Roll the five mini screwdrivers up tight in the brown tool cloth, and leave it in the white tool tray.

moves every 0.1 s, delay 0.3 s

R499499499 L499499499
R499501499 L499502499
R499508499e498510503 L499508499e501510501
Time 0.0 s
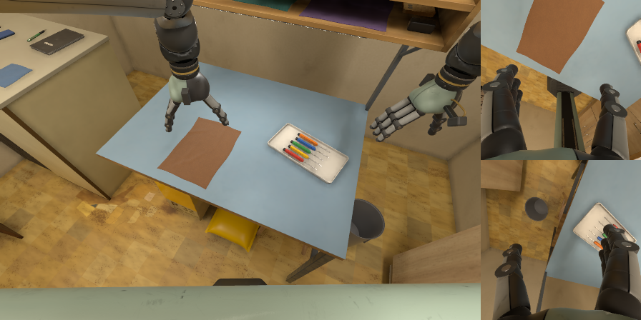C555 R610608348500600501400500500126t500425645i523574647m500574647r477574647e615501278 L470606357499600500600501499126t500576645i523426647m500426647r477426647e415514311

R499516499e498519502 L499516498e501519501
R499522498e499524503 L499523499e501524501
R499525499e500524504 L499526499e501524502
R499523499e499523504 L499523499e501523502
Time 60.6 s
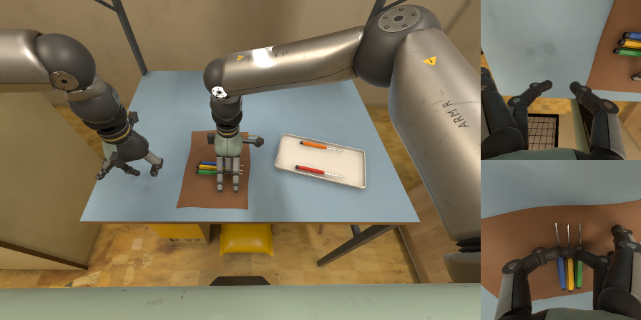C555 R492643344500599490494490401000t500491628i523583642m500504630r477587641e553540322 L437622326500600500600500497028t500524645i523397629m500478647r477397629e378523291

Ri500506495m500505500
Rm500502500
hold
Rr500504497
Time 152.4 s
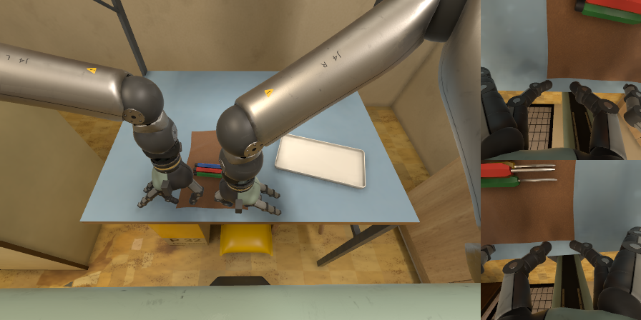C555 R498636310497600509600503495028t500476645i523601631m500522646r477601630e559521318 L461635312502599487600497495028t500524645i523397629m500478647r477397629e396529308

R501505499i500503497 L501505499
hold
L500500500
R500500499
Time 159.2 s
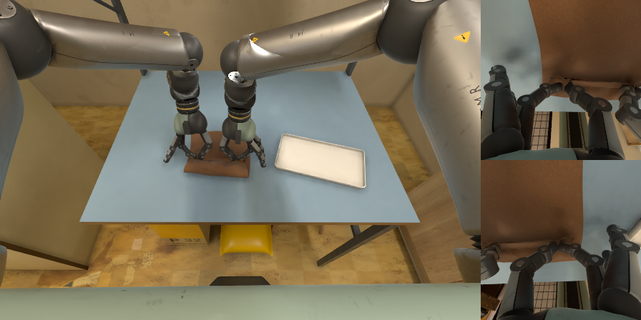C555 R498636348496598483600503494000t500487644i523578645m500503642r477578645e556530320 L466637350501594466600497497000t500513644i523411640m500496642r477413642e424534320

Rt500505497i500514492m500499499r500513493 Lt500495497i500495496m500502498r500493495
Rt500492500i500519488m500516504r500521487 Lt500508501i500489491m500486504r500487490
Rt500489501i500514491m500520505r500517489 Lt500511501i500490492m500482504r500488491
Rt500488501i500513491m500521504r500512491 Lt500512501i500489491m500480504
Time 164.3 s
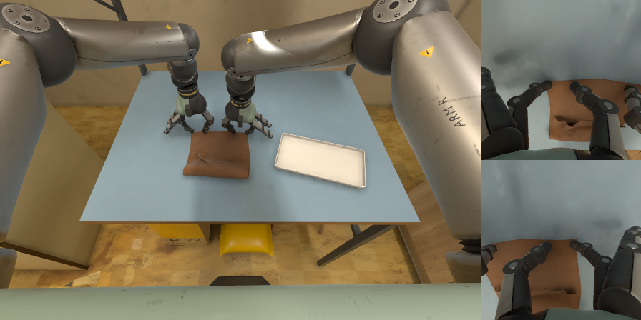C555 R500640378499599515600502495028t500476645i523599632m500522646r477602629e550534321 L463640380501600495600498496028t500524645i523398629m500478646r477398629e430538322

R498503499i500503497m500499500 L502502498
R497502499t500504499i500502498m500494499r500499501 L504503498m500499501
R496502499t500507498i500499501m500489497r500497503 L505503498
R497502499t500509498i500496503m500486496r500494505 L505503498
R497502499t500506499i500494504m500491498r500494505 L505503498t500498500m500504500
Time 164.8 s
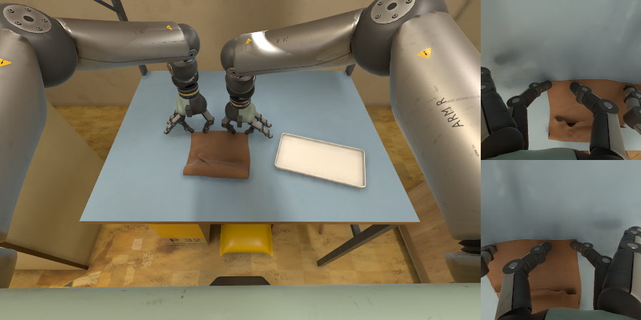C555 R500640378499599515600501495029t500476645i523599632m500523646r477602629e550534321 L463640380501600495600499496029t500524645i523398629m500478646r477398629e430539322

Rt500503500i500494504m500498500r500494505 Lt500494499i500504503m500510498r500503503
R500501499i500494504m500502502r500494505 L503503498t500490497i500506505m500517495r500506505
Rt500500501i500495503m500503502r500493505 Lt500490497i500506505m500516495
Rt500499501i500497502m500503502 Lt500493498i500506505m500508498r500506505
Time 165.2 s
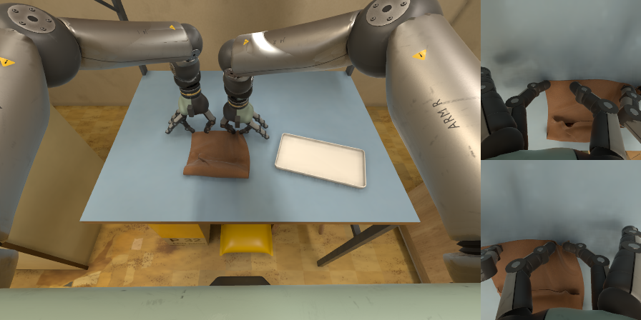C555 R498640378499599515600502495009t500483643i523593637m500510643r477597634e549535321 L465640380501600495600499496030t500523645i523398629m500476646r477398629e432539322

R502501499i500501499r500498501 Lt500497500i500506505m500500501r500506505
Rt500504500i500505497m500495499r500502498 Lt500493498i500507505m500505499r500507505
Rt500513495i500503498m500482492r500502499 L499501498t500485495i500506504m500518492r500505503
R502502499t500522490i500498501m500470483r500497502 L499502498t500477489m500529483
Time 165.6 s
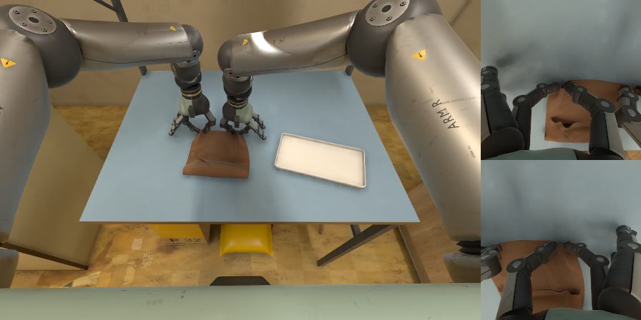C555 R498640378498599515600502495011t500483643i523588640m500512645r477590639e548535321 L465641380502600495600498495007t500515643i523404635m500491642r477404635e431539322

Rt500524488i500495503m500471481r500494504 L499502499t500478489i500505503r500505503
R502502499i500493504m500475484r500493504 Li500506504m500526484r500507504
Rt500522489i500493504r500493504 L498503499i500506504
Rt500522489i500493504r500494503 Lr500506503
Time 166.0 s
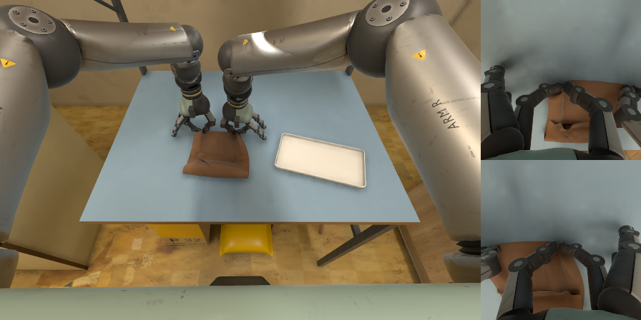C555 R498640378498599515600502495000t500487643i523590639m500504641r477590638e548535321 L466641380502600495600498495000t500512642i523411639m500495642r477410639e431539322

R502503499i500494503r500494503 Lt500479489i500502501r500505502
Ri500495502m500474484 Li500501500r500505502
Rr500494503 Lr500504502
Ri500498501 Li500502501
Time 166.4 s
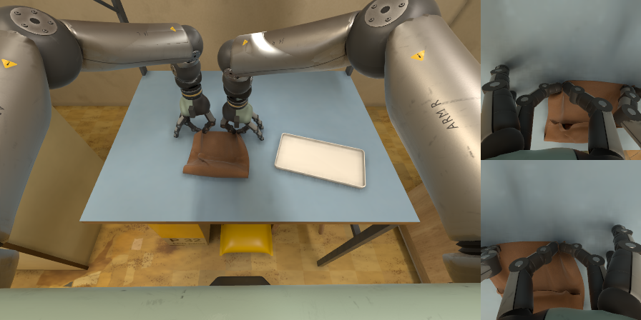C555 R497640379498599515600502495000t500488643i523583643m500504642r477584642e548535321 L466641380502600495600498495000t500511642i523415642m500495642r477417643e431539322

Li500504502
Rm500474483
Rt500523488
Ri500499500
R503502499 L497501498i500503502
R503498498499501501500 L497497497499500500500
R504493496 L497493495499500499500i500503501
R504488493 L497488493500500499500i500501500
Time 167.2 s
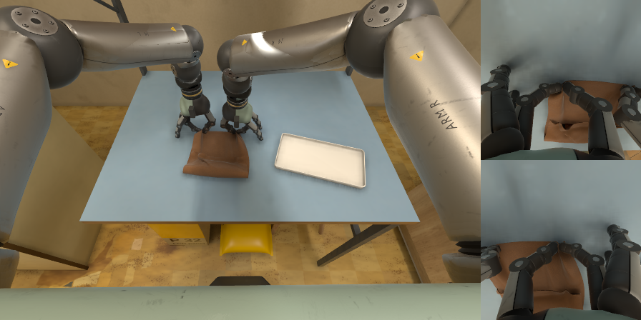C555 R497640379499599515600502495000t500488643i523578645m500504642r477582643e548535321 L466641380502600495600498495000t500511642i523417643m500495642r477421645e432539322

R503484491501500500500 L496484491501500500500t500478489
R504483490502500500500 L496482490i500502500
R504486492 L496486492501500500500i500503501
R504493495 L497493496m500527483
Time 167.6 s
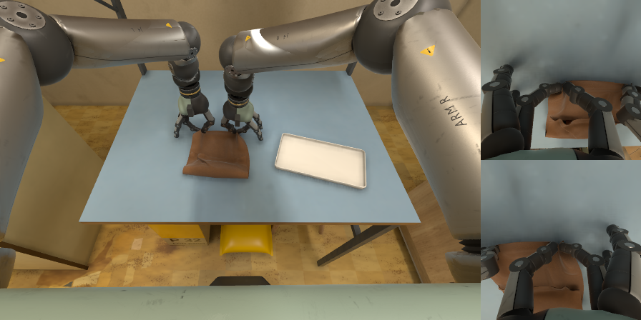C555 R498638377498599514600503495000t500487643i523577645m500504642r477578645e550533320 L465638378503600494600497495000t500512642i523420645m500495642r477422645e429537321

Lt500477488
L497499499500499501500
Lt500476488m500527482
hold
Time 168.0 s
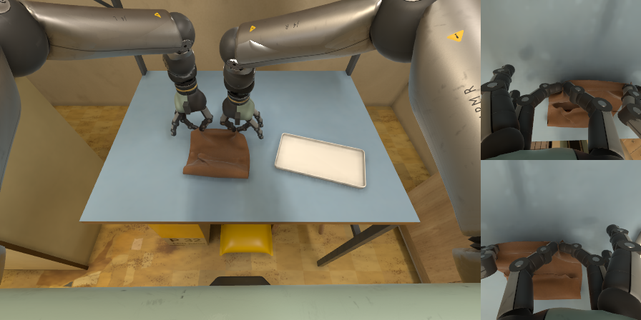C555 R498632374497599515600504495000t500487643i523577645m500504642r477578645e553529320 L465633376504600496600496494000t500512643i523422645m500495642r477422645e424533320

hold
R505492493501501499500 L499492493501499501500
R507483485503501499500 L500483484502499501500t500476487
R506479476504500499500 L500479475503499501500
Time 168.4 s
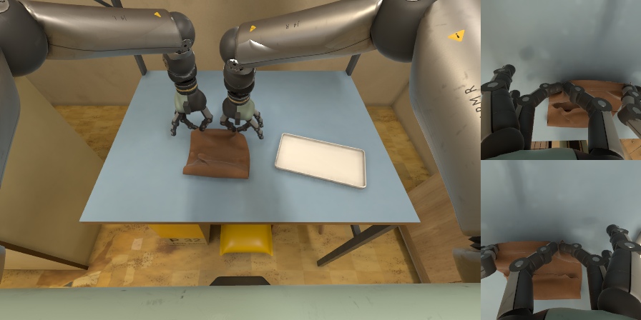C555 R498633374497599515600504495000t500487643i523577645m500504642r477578645e553529320 L465633376503600496600496495000t500512643i523423645m500496643r477422645e424533320

R504482470504500499500 L499482470504499501500
R503488467503500499500 L497487467504500500500
R503492465503500499500 L496492465503500500500
R502496464503501499500 L496496464502499501500
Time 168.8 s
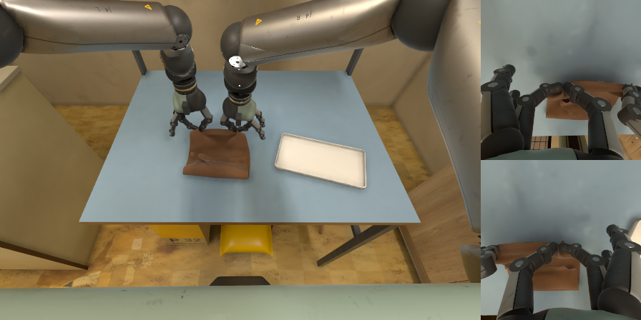C555 R499627368497598519600504495000t500487643i523577645m500504642r477578645e558523318 L466628370503600498600497495000t500512643i523423645m500495643r477422645e418528317

R502499463503501499500m500474483 L497499463502499501500
R502501463502500499500 L497501464502500501500
R502503464502500499500e496494498 L496503464502500501500
R502505466502501499500e494497499 L496505466502500500500
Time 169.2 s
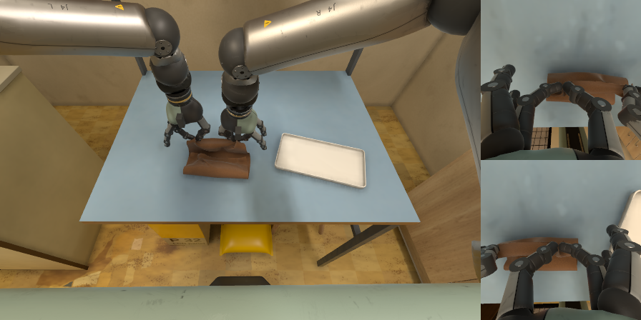C555 R498624354498597524600504496000t500487643i523577645m500504642r477578645e563519317 L465624356503600503600497495000t500512643i523423645m500495643r477422645e407525312

R502507469502500499500e494501501 L497506469
R502509471502500499500 L497508471501499501500
R503508474 L498508474501499501500
R503507476 L498508476501500501500e495501498
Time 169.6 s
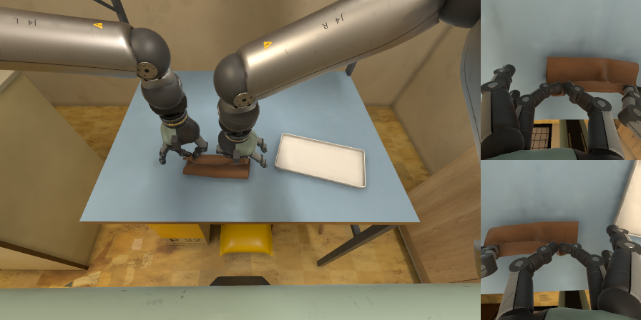C555 R497625339498596527600503495000t500487643i523577645m500503642r477578645e561517316 L464626341504600507600497495000t500512643i523423645m500495643r477422645e399525309

R502506479 L497506479
R502507481 L497506481
R503508481501500499500 L497507482
R503508484 L498508484
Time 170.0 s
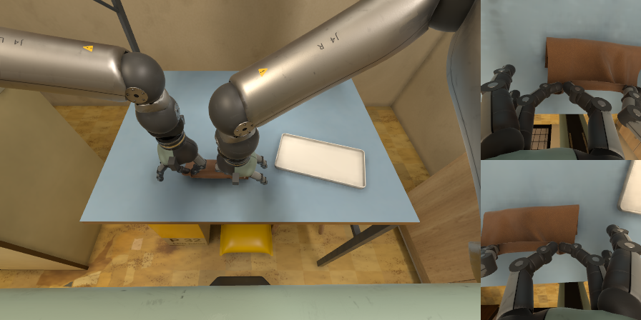C555 R497629328498596529600503496000t500487643i523577645m500503642r477578645e558518317 L464630330504600509600497495000t500512643i523423645m500495643r477422645e397527308

R503509489 L499509488
R502510492 L499510492
R502511494 L499511494
R502508496 L499508496
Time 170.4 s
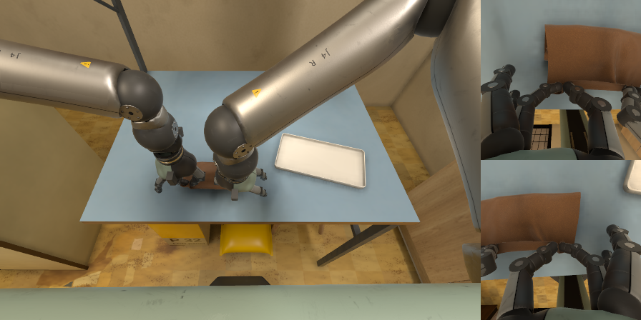C555 R496632321498595530600503496000t500487643i523577645m500503642r477578645e554520317 L464633323504600509600497495000t500512643i523423645m500495643r477422645e396528308

hold
hold
R501499499500500500500
hold
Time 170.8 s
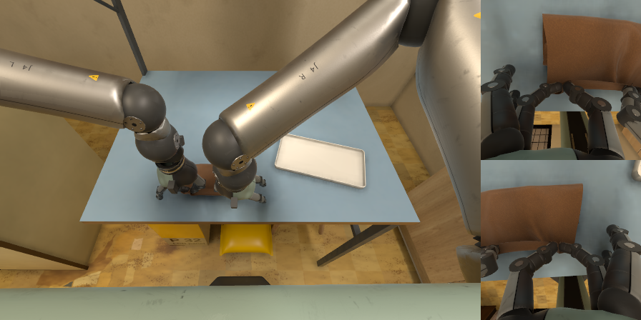C555 R496636319498596530600503496000t500487643i523577645m500503642r477578645e552523318 L464637321503600509600497495000t500512643i523423645m500495643r477422645e397531309

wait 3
Rt500520490i500503499m500477486r500502499 Lt500479490i500497499m500524485r500498499
Rt500507496i500512494m500494496r500512494 Lt500494496i500489494m500507495r500488494
Rt500490501i500515492m500515503r500514492 Lt500510501i500484491m500486503r500483490
Rt500484501i500518489m500523504r500517490 Lt500517501i500482489m500478503r500483490
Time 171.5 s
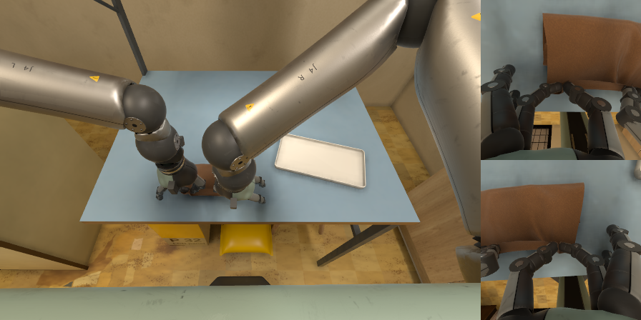C555 R496636319498596529600503496000t500487643i523577645m500504642r477578645e551523318 L463637321503600509600497495000t500512643i523423645m500495643r477422645e397531309

Rt500483502i500516489m500526505r500513491 Lt500519502i500484489m500475504r500488491
Rt500488502i500511491m500516503r500512491 Lt500512501i500489492m500485502r500490492
Rt500495501m500506501r500506495 Lm500495501
Lt500501500
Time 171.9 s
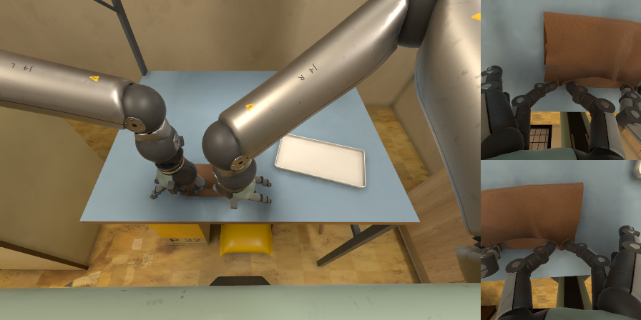C555 R496636319499596529600503496021t500479644i523594636m500517645r477594637e551523318 L463637321503600509600497495021t500520644i523405636m500482645r477406636e397531309

Rm500499500r500502498
Lr500499499
Rr500501499
Rr500503497
R502496498r500503497 L500496498
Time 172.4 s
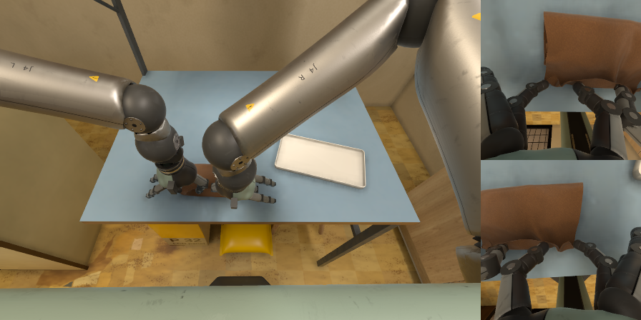C555 R496636319499596529600503496039t500471645i523602629m500528647r477602630e552523318 L463637321503600509600497495038t500529645i523399630m500473647r477398630e397531309

R504491497 L499490497
R506487497500501501500r500503497 L497487498500499499500
R506487498499502501500 L497487499500498499500
R506489500499507501500 L496488501500494500500
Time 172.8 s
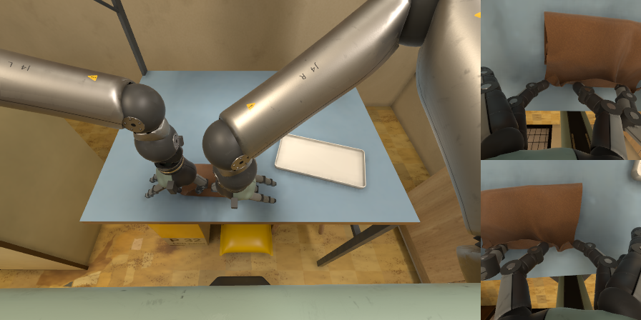C555 R496635318499596529600503496038t500471645i523602629m500527647r477601631e552523318 L463636320503600509600497495038t500529645i523399630m500473647r477398629e396531309

R506491503498513502500 L495491503499487500500
R507493505497517502500 L495493505499483500500
R507493506497518502500 L495493506499482500500
R507494506497518502500 L495493506499482500500
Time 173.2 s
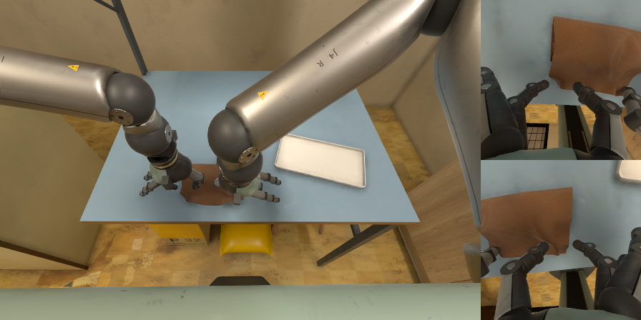C555 R499630318499596528599504488038t500471645i523602629m500527647r477600631e555519317 L461631321503600509600496502038t500529645i523399630m500473647r477398629e393528306

R508494506497519502500 L495494506499482499500
R508494505497519503500 L494494506499481499500
R507494506498518503500 L494494506499481500500e499496498
R507494506498518502500 L495494506499482500500
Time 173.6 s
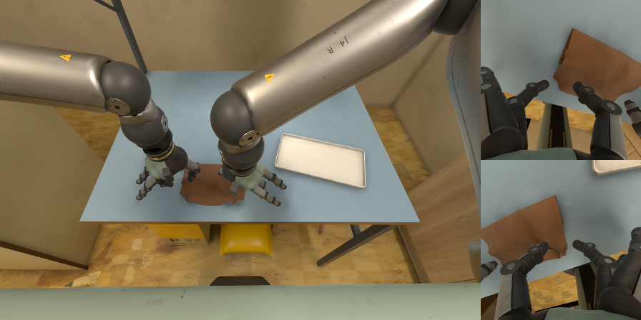C555 R502628321503597523592506461038t500471645i523602629m500527647r477600631e560519317 L458628324502600508596496529038t500529645i523399630m500473647r477398629e392528305

R507495506497518502500 L496495506499482500500
R505497506497518503500e507502500 L497497505499482500500
R502500505497518503500 L499499505498482500500
R501501505497519502500 L501501505499481500500
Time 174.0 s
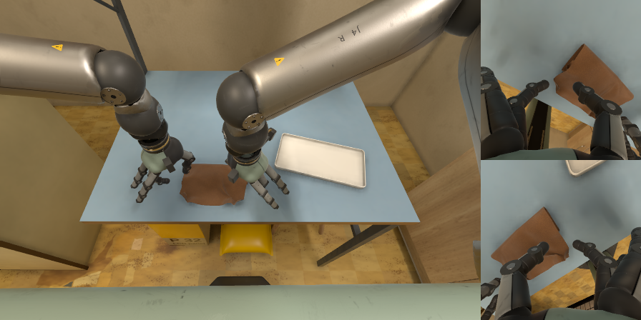C555 R505625324505598518577508437038t500471645i523602629m500527647r477600631e564519317 L456626327501600506583496555038t500529645i523399630m500473647r477398629e390526303

R500502505497518502500 L502502505499481500500
R500502505497518503500 L503502504499482499500
R500502505498518503500 L503502504499482499500
R500502504498518502500 L502502504499482500500
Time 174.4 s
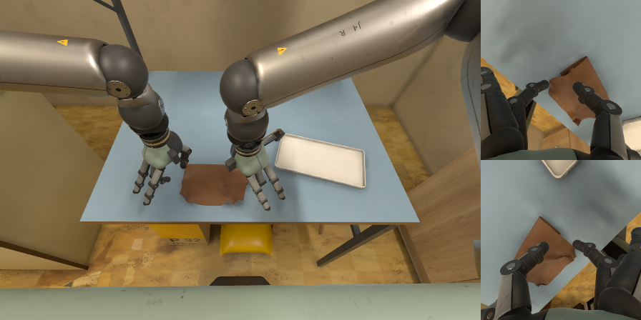C555 R505626327506599512557507418038t500471645i523602629m500527647r477600631e567521317 L455627329499600504565497576038t500529645i523399630m500473647r477397629e391527304

R500502504497518502500 L502502505499482500500
R500502505497519503500 L502502505499482500500e505502504
R500502506497519503500 L502502504499482500500e503501503
R500503505497518502500 L502502504499481499500e504498502
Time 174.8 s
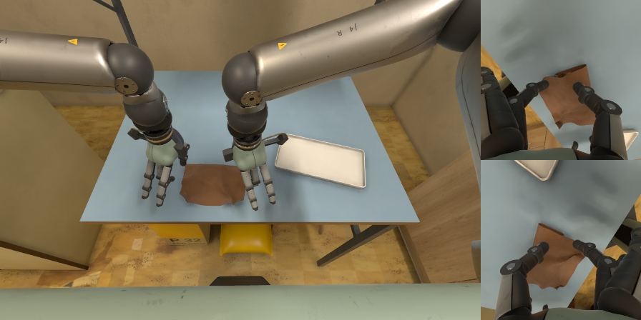C555 R505627329504600507532505405038t500471645i523602629m500527647r477600631e568524318 L456628332499600503541498591038t500529645i523399630m500473647r477397629e392529306

R500502505498518502500 L502502504499481499500e506494502
R500501503498514502500 L501501504499486500500e505494502
L501500501500494500500
hold
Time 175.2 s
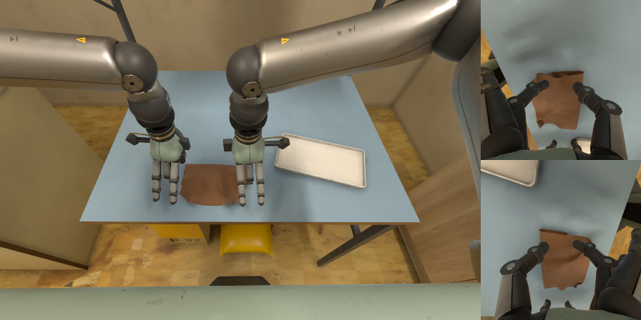C555 R505628332502600501504501400038t500471645i523602629m500527647r477600631e570528319 L456629334500600501514499599038t500529645i523399630m500473647r477397629e394529307

R500499499 L500499499500500500500
hold
hold
R498506499 L503506500
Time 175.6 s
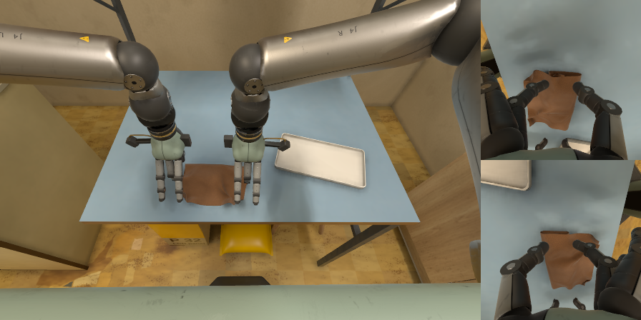C555 R505629332500600500495500400038t500471645i523602629m500527647r477600631e572530319 L457629335500600500505500600038t500529645i523399630m500473647r477397629e395528307

R496513498501500500500 L505513501
R496516499 L504516501
R498515499 L502515500
R500512498 L501512499
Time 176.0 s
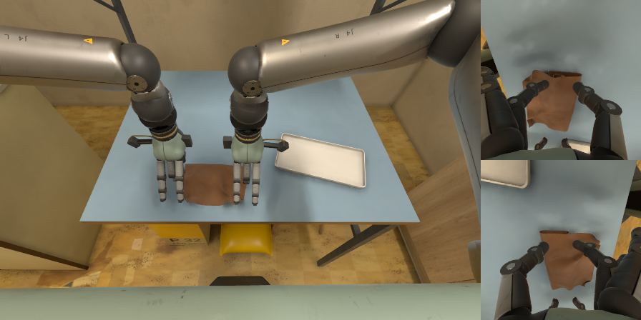C555 R504630332500600500495500400038t500471645i523602629m500527647r477600631e571530320 L457631335500600500505500600038t500529645i523399630m500473647r477397629e396528308

R500510498 L501510499
R501509499 L501508499
R501507500 L501507499
hold
